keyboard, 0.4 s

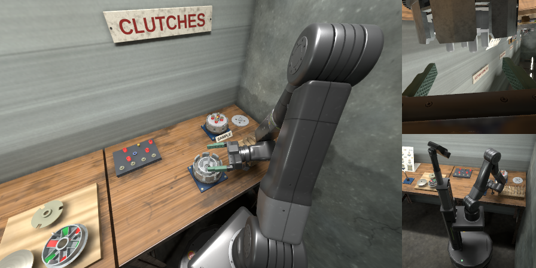R 38 501 366, -98 18 2, -2 0 -100, 102. Base. Head 50 45. Camera 1476, 0 71 71, 100 0 0

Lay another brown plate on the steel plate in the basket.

> d54 r34 w20 i7 q1 l14 x72
